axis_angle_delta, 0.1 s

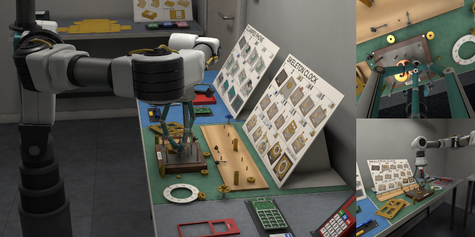R 425 -158 67, -4 -2 -100, -79 -61 4, 8, tips 0 -10 199, 8 5 200, -9 5 199. Camera 178 -1413 683, 17 91 -38, 98 -19 -1

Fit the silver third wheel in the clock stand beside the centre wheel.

position: 0.0 0.0 -0.5; gripper: 0.0; thumb: 0.0 0.5 -0.2; index: -0.8 -0.4 -0.3; middle: 0.8 -0.4 -0.3
